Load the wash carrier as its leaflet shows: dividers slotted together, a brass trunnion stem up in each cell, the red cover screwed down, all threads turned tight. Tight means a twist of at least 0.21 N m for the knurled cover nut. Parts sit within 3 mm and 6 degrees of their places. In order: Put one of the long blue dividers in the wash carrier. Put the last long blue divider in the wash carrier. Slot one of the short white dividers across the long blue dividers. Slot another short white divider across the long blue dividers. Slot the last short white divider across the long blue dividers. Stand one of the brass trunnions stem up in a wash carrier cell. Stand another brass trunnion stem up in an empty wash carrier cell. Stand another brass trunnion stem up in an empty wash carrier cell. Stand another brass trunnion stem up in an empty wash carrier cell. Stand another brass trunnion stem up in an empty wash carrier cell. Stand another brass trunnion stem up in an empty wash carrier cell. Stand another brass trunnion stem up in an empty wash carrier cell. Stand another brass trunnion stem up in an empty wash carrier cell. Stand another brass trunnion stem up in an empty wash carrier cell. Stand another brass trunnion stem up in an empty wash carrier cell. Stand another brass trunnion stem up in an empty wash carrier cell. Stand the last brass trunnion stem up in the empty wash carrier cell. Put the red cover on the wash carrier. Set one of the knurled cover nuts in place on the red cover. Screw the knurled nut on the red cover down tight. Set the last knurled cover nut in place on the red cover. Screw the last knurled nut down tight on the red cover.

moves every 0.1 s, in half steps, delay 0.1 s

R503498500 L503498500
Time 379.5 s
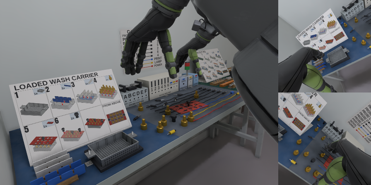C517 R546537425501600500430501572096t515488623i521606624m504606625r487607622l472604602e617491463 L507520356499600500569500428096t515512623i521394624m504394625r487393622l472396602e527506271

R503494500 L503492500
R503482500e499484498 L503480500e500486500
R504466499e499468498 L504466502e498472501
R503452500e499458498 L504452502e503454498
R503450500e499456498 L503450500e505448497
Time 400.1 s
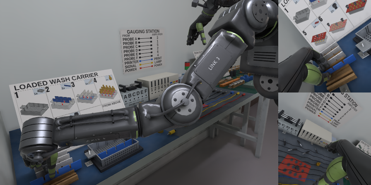C517 R574510487501600499460501592096t515488623i521606624m504606625r487607622l472604602e654465498 L430590358489599512561516422010t515466625i524440625m507441626r490460566l479461559e521539346

hold
L503500500
L503496500
hold
hold
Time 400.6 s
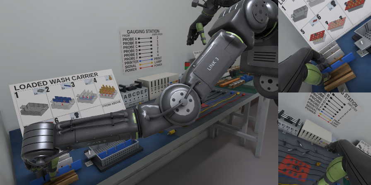C517 R574510487501600499460501592096t515488623i521606624m504606625r487607622l472604602e654465498 L430591358489599512561516422010t515466625i524440625m507441626r490460566l479461559e520540346

hold
hold
L504494499
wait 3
Lt500494500i500505500m500506500
hold
Lt500494500i500506500m500506500
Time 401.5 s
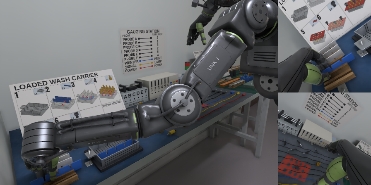C517 R574510487501600499460501592096t515488623i521606624m504606625r487607622l472604602e654465498 L430591358489599512561516422003t515462625i524444626m507445626r490460566l479461559e521540346

Lt500494500i500506500m499505500
L502486499t500494498i499502499m499503498r500500499
L502466499t501489496i498504498m499505497r500500497l500500498
L508444504t501485494i498505497m499506496l501500497
L518430512r500500497
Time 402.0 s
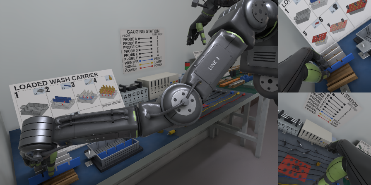C517 R574510487501600499460501592096t515488623i521606624m504606625r487607622l472604602e654465498 L430585359489599512561516422000t515460625i523446626m506447626r490460564l479461558e522539344

L535438529498500501500t501486495i499507497m500507496r500500497l501499497
L557460553500500503500r500500497
L573480569500500503500r500500497l500500498
L575492572m499507497r500500497l500500498
L573496573500500503500
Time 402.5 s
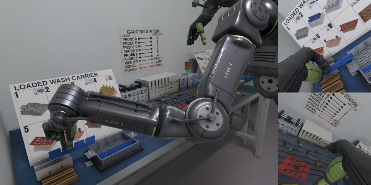C517 R574510487501600499460501592096t515488623i521606624m504606625r487607622l472604602e654465498 L445575373487599510561516422000t515460625i524446625m507447625r490460560l479460554e536549340

L575498572r500499497l500499498e552540512
L574500570498502501500
L568502565498502501500
L554508552500500503500r499499499l500499499
L535520532
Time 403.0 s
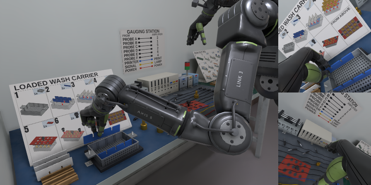C517 R574510487501600499460501592096t515488623i521606624m504606625r487607622l472604602e654465498 L462577391484598508560516422000t515460625i524446625m506447626r490459557l479459552e550558343

L518522515
L508510504r500498499l500499499
hold
hold
hold
L500496500493504493500
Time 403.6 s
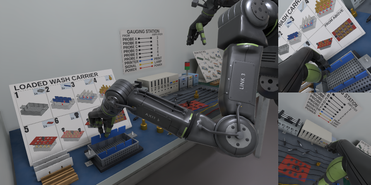C517 R574510487501600499460501592096t515488623i521606624m504606625r487607622l472604602e654465498 L465580393484598509560517422000t515460625i524446625m506447626r490457556l478458551e552559344

L498498501486506488500
L498504501490504492500
L503510500
L503508500500500500500
L504506499
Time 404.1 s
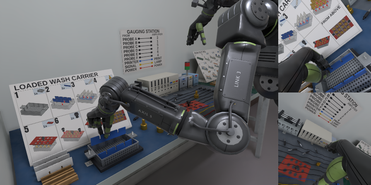C517 R574510487501600499460501592096t515488623i521606624m504606625r487607622l472604602e654465498 L464582393490599502559508419000t515460625i524446625m506447626r490457556l478458551e548557344

L504506499
L503506500
L503504500
L506502501
L504502499502500496500
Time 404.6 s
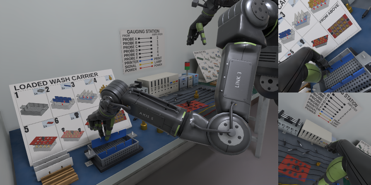C517 R574510487501600499460501592096t515488623i521606624m504606625r487607622l472604602e654465498 L465584394490599502559508419000t515460625i524446625m506447626r490457556l478458551e549558344

L502502499505500494500
L500504497505500494500
L500504497504500495500
L502502499
L502500499
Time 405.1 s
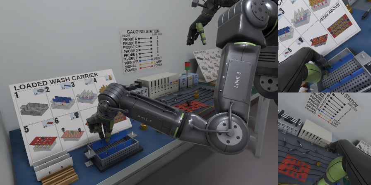C517 R574510487501600499460501592096t515488623i521606624m504606625r487607622l472604602e654465498 L464585394495600506559508420000t515460625i524446625m506447626r490457556l478458551e548558344

L502500499
hold
hold
L502502499
L502506499502500499500
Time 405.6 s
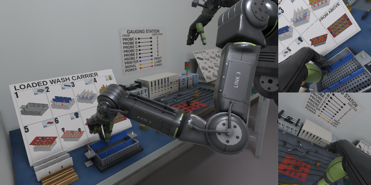C517 R574510487501600499460501592096t515488623i521606624m504606625r487607622l472604602e654465498 L464586394495600506559508420000t515460625i524446625m506447626r490457556l478458551e548558345

L502508499
L502512499
L502514499
L503514498
L504512499
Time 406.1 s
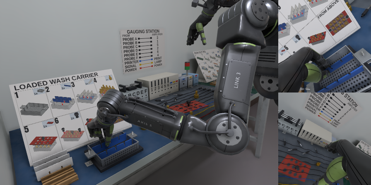C517 R574510487501600499460501592096t515488623i521606624m504606625r487607622l472604602e654465498 L464590393496600507559508420000t515460625i524446625m506447626r490457556l478458551e549559345

L503508500
L502502499
hold
hold
hold
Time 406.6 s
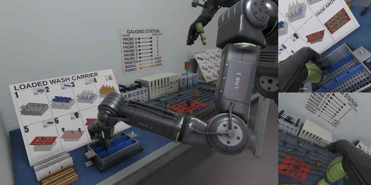C517 R574510487501600499460501592096t515488623i521606624m504606625r487607622l472604602e654465498 L464592393496600507559508420000t515460625i524446625m506447626r490457556l478458551e549559346

Lt501489496i499505498m500506497
Lt500496499i500502499m500502499
Lt500501500i500499500m500499500
L502494499t500503500i500497500m500497500
L502480499t500505500i500495500m500495500
L500462497501500502500t500506500i500494500m500495500r500502504l500502503
L488448489t500504500i500497500r500501503l500501504
L472446478501500502500t500501499r500502507l500501504
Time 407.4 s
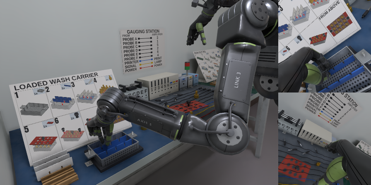C517 R574510487501600499460501592096t515488623i521606624m504606625r487607622l472604602e654465498 L463585392495600507559509420011t515466625i524440625m506441626r490458559l478459553e547557344

L452458463502498503500r500500504l500501502e462480498
L438476451504498502500r500500504l501502504e455478502
L430488446504498502500r500500502
L426494444503498505500r500500502l501501504
L428496446
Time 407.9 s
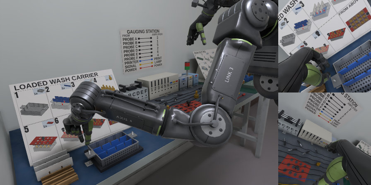C517 R574510487501600499460501592096t515488623i521606624m504606625r487607622l472604602e654465498 L445579380492599510560513421011t515466624i524440625m506440626r490459564l479461558e534550344

L430500446502498503500r500501501
L435508450502498503500r500501501
L446516458501498504500
L466526473501498504500r500500501
L488530486
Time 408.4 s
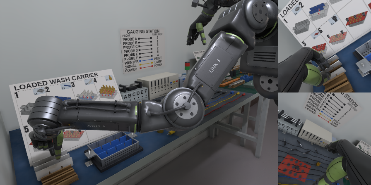C517 R574510487501600499460501592096t515488623i521606624m504606625r487607622l472604602e654465498 L429583368490599512561516422011t515466624i524440625m506440626r490460565l479461560e521541347

L498518494
hold
hold
L501504504
L497510507
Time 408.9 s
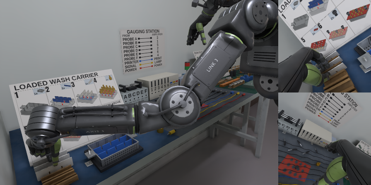C517 R574510487501600499460501592096t515488623i521606624m504606625r487607622l472604602e654465498 L429586367489599512561516422011t515466624i524440625m506440626r490459566l479461560e521541348

L498512504501500502500
L501512502
L504514499
L504514499
L503510500
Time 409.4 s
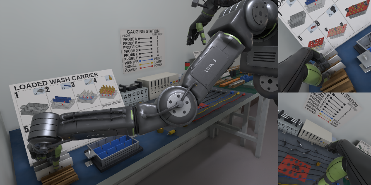C517 R574510487501600499460501592096t515488623i521606624m504606625r487607622l472604602e654465498 L428591368489599512561517422010t515466624i524440625m506441626r490459566l479461560e520542350

hold
hold
hold
Lt500497500i500504500m500505500
hold
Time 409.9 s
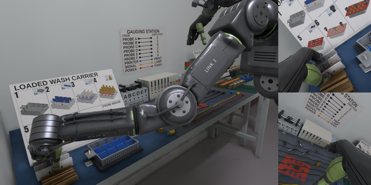C517 R574510487501600499460501592096t515488623i521606624m504606625r487607622l472604602e654465498 L428591368488598513561517422009t515466624i524441625m506442625r490459566l479461560e520542350

Lt500496500i500505500m500505500
Lt500502500i500505500m500505500
Li500505500
Lt500499500i499500500m500500499
L504484499t501492498i499501499m500501498r500500499l500499499
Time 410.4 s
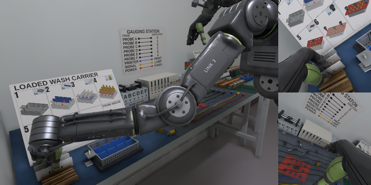C517 R574510487501600499460501592096t515488623i521606624m504606625r487607622l472604602e654465498 L428591368489599512561517422003t515466624i524448625m506449625r490459566l479461560e520542350

L504462499t501487497i499502498m500503498r500500497l501500497
L508444501500492500500t501487496i499504498m499505497
L516432508498478501500i499505498m499506497r500500497l501500497
L532440517498464501500r500500497l501500497
L550460526498456501500
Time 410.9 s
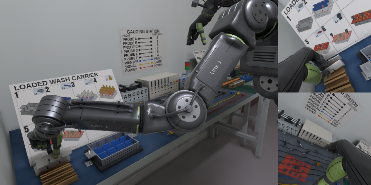C517 R574510487501600499460501592096t515488623i521606624m504606625r487607622l472604602e654465498 L431578370487599509572516432000t515462624i524447625m506448624r490460562l479461556e528546345

L560480533500450503500r500500497l500500498
L566490542500444503500r500500497l500500498e572560523
L570494544498442501500e566560544
L571496545498440501500r500499497l500499498
L570496544498440501500
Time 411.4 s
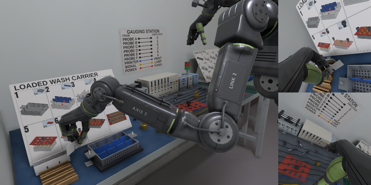C517 R574510487501600499460501592096t515488623i521606624m504606625r487607622l472604602e654465498 L447576379483599501594517472000t515462624i524447625m506448624r491460558l479461553e544559349

L570496544497442500500
L570498544497442500500
L570498544496440498500r499499499l500499499e525526578
L570500544498440497500e510514559
L569502542498440497500e507510561
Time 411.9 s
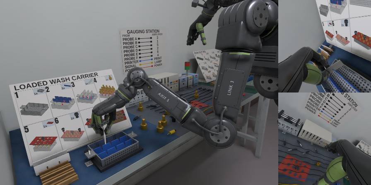C517 R574511487501600499460501592096t515488623i521606624m504606625r487607622l472604602e653465498 L468576392486598489593517532000t515462624i524447625m506448624r490458556l478459551e556570372

L561508538498446497500
L544518528498460497500
L527526518498476497500
L512516506499490498500
L506504501499498498500
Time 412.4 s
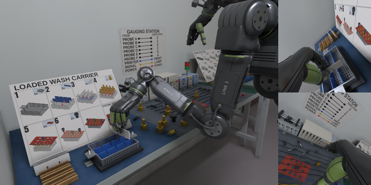C517 R574510487501600499460501592096t515488623i521606624m504606625r487607622l472604602e653465498 L478581399491598484578517560000t515462624i524447625m506448624r490458556l478459551e560572384

hold
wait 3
L502498499
hold
hold
L499498498506506498500
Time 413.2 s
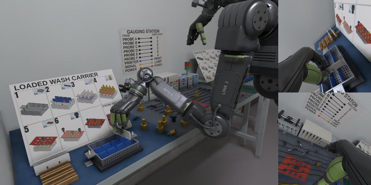C517 R574510487501600499460501592096t515488623i521606624m504606625r487607622l472604602e653465498 L478581399492598484579516560000t515462624i524447625m506448624r490458556l478459551e560572384

L498498497510510498500
L500502497507508500500t500490497m500505498r500499500l500499500
L502508499503502500500
L502508499
L503508500
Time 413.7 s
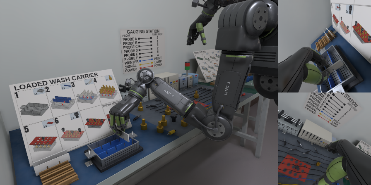C517 R574510487501600499460501592096t515488623i521606624m504606625r487607622l472604602e653465498 L477582399492599489582513556000t515462624i524448625m506448625r490457556l478458551e561572382

L503508500
L503506500
L501504502
L500502503501500502500
L500502500505500504500
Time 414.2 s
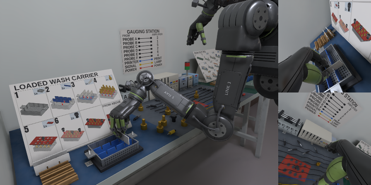C517 R574510487501600499460501592096t515488623i521606624m504606625r487607622l472604602e653465498 L477584399492599489581513557000t515462624i524448624m506448625r490457556l478458551e562572382

L503502498509500506500
L503502498510500508500e512500479
L503504498507500507500
L503506498e502500474
L503508498e495498476
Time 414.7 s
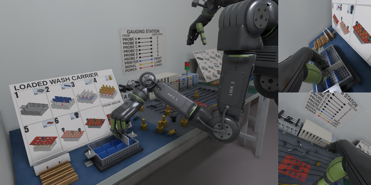C517 R574510487501600499460501592096t515488623i521606624m504606625r487607622l472604602e653465498 L477585399486599495581514557000t514462624i523448624m506448624r490457556l478458551e564572378

L503508498e497498485
hold
hold
L503498498
L503490498
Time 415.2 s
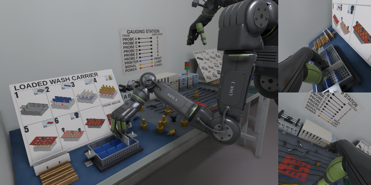C517 R574511487501600499460501592096t515488623i521606624m504606625r487607622l472604602e653465498 L477585399487599495581514557000t515462624i524448624m506448625r490457556l478458551e563572376

L502480499
L502470499
L504478499
L504490499
hold
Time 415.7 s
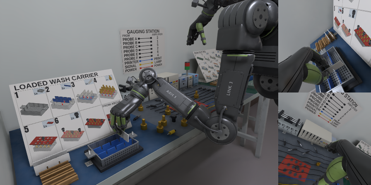C517 R574510487501600499460501592096t515488623i521606624m504606625r487607622l472604602e653465498 L477581399487599495581513557000t515462624i524448624m506448625r490457556l478458551e562571377

hold
L500498500496498491500
L498498501493496483500
L498502501494496487500
L502506499
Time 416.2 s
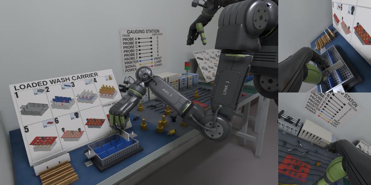C517 R574510487501600499460501592096t515488623i521606624m504606625r487607622l472604602e653465498 L477581399495600491580509559000t515462624i524448624m506448625r490457556l478458551e557571380

L503508498
L503506498
L503506500
L501508502
L500506503
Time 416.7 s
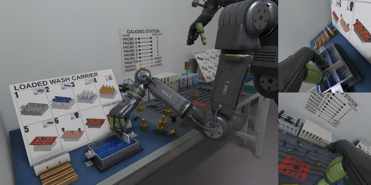C517 R574510487501600499460501592096t515488623i521606624m504606625r487607622l472604602e653465498 L477584399495600491580509559000t515462624i524448624m506448625r490457556l478458551e558571380

hold
L502500499505500504500
L503502498509500506500
L505502497510500508500t502489496m499506497
L505502497507500507500
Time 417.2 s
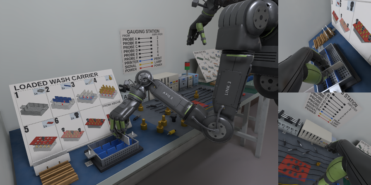C517 R574510487501600499460501592096t515488623i521606624m504606625r487607622l472604602e653465498 L477585399492600496580509559000t514462624i524448624m506448625r490457556l478458551e561572379

L503502498
L503502498
L503502498
L502500499
hold
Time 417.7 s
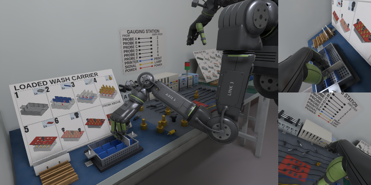C517 R574510487501600499460501592096t515488623i521606624m504606625r487607622l472604602e653465498 L477586398491600498580509560000t515462624i524448624m506448625r490457556l478458551e563572378

hold
L502502499503500500500
L502506499504502499500
L502510499
L502514499e503500490
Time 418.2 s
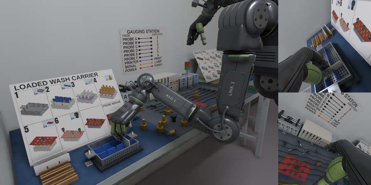C517 R574510487501600499460501592096t515488623i521606624m504606625r487607622l472604602e653465498 L477588398491600499580508559000t515462624i524448624m506448625r490457556l478458551e564572378

L503516500e501500484
L503514500e497498482
L502510499e497498482
L502508499e496498483
Le498498490
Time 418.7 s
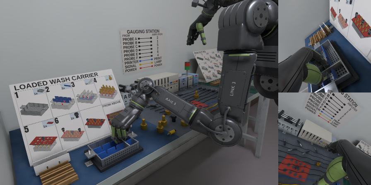C517 R574510487501600499460501592096t515488623i521606624m504606625r487607622l472604602e653465498 L477592398491600499580508559000t515462624i524448624m506448625r490457556l478458551e563571373

hold
hold
hold
Lt501495498i499502499m500503498e495500493
Lt499500500i500501500m500501500e491498487
Lt500502500i500498500m500498500e488496484
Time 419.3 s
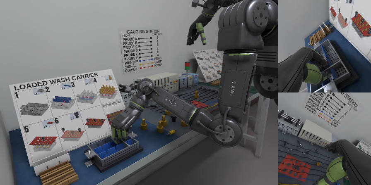C517 R574511487501600499460501592096t515488623i521606624m504606625r487607622l472604602e653465498 L477592398491600500580508559000t515462624i523448625m506448625r490457556l478458551e562571371

L502494499t500503500i500496500m500496500e488496484
L502478499500504500500e486496488
L499460498498510501500e483496490
L486448490498524501500t500499500e479492481
L467446481498542501500t501500500i500498500m500497500r500502502l500501501e473486462
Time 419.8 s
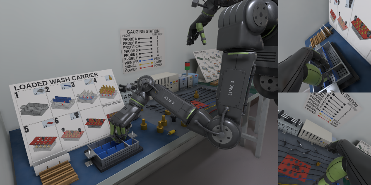C517 R574510487501600499460501592096t515488623i521606624m504606625r487607622l472604602e653465498 L476587398491600499584508554006t515465624i523444625m506444625r490457556l478458551e558570367

L449458472498552501500r500501504l501502505
L437476466498554501500i500498501l500501503
L430488464500554503500m500499501r500501507l501502505
L429494465498554504500r500501505l501501504
L429496465499554506500r500501505l501501504
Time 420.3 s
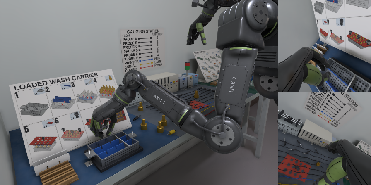C517 R574510487501600499460501592096t515488623i521606624m504606625r487607622l472604602e653465498 L460579390490599502599510508009t515465624i523441626m506441625r490459562l478460556e549561350

L430498464501554504500t500501501
L430498464501554504500
L429498462501554504500l500500501
L429498462501554504500
L429500462501552504500
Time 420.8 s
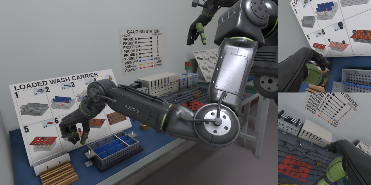C517 R574510487501600499460501592096t515488623i521606624m504606625r487607622l472604602e654465498 L442579382489599506592512462010t515466625i523441626m506441626r490460566l479461559e538549339

L434508466501548504500
L440514471502544503500
L458522478502538503500
L478528486501528504500
L494524492500516503500
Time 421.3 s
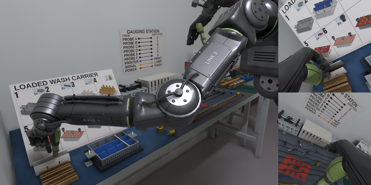C517 R574510487501600499460501592096t515488623i521606624m504606625r487607622l472604602e654465498 L424584373490599512565516425010t515466625i523441626m506441626r490460566l479461560e517535346

L500508497
L504498499498502501500
hold
hold
hold
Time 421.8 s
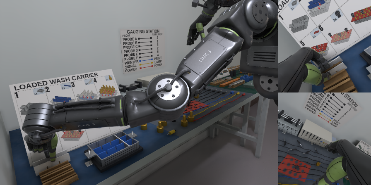C517 R574510487501600499460501592096t515488623i521606624m504606625r487607622l472604602e654465498 L424586373490599512561516422010t515466625i523441626m506441626r490460566l479461560e516534347

L500504503
L497510507501498502500
L499510508
L504512502
L504514499
